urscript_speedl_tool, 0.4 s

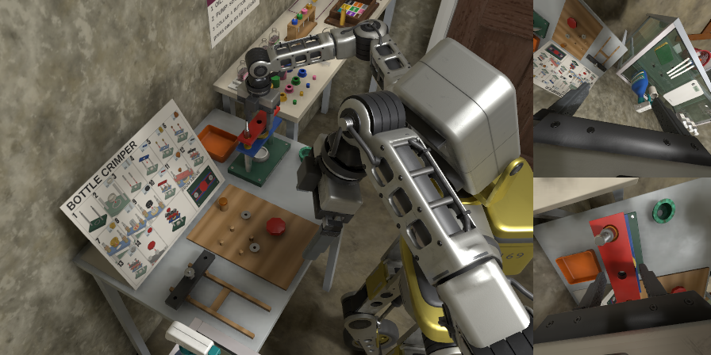R -25 1003 1022, -1 100 0, 86 1 -50, 58. L 59 603 415, -29 96 0, 3 1 -100, 110. Base. Camera 1953, 0 78 63, 100 0 0

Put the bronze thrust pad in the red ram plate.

speedl(in_tool([-0.051, 0.002, -0.063, 0.00, 0.00, 0.05]), a=5) # right
rq_move(121) # right
speedl(in_tool([0.000, 0.000, 0.000, 0.00, 0.00, 0.00]), a=5) # left
rq_move(0) # left
set_base([0.000, 0.000, 0.000])
